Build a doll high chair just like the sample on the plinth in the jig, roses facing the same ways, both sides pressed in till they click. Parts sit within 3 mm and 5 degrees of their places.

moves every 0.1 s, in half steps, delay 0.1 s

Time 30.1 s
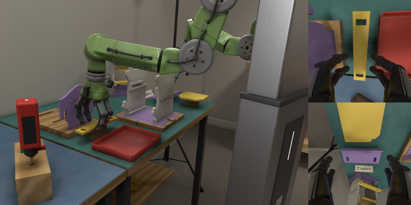C517 R534563580479595524447510416126t518426647i518574647m482574647r482426647e597519508 L451586462491599505585510448050t518533646i518467646m482468646r482533646e531522439

L501516498t500497500i500504500m500504500r500496500
Lt500503501i500496501m500495501r500504501
L502502499t500507502i500491502m500491502r500509502
Lt500504501m500494501r500506501
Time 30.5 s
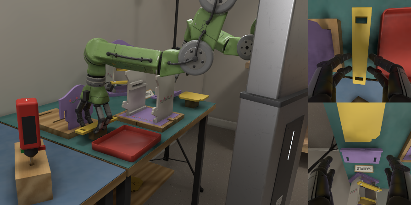C517 R534563580479595524447510416126t518426647i518574647m482574647r482426647e597519508 L450588462491599505585510448044t518530646i518471646m482471646r482529646e530523439

Li500498500m500498500r500502500
Lt500497500i500503500m500503500r500497500
Lt500495500i500504500m500505500r500495500
Lt500495500i500504500m500505500r500495500
Lt500495500i500504500m500505500r500495500
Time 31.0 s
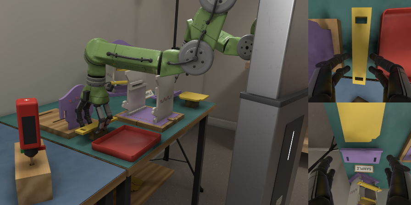C517 R534563580479595524447510416126t518426647i518574647m482574647r482426647e597519508 L451588462491599506585510448045t518530647i518469646m482470647r482531647e531523439

Lt500495500i500504500m500505500r500495500
Lt500495500i500504500m500505500r500495500
Lt500495500i500504500m500505500r500495500
Lt500500499i500501500m500500499r500499500
